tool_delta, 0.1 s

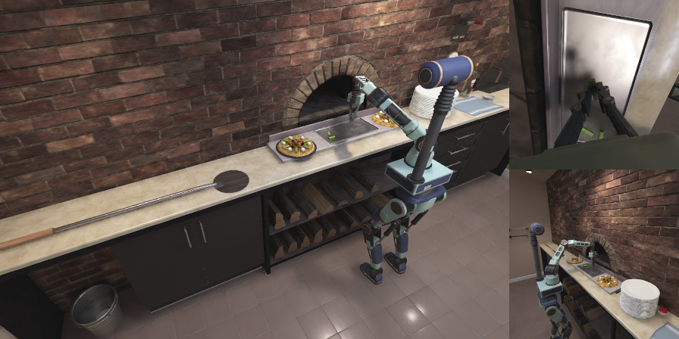R 654 941 1832, 1 100 1, 73 0 -68, 15. Base. Camera 1030, -3 60 80, 100 5 0

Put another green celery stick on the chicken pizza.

R550515501501501490498 B500500500
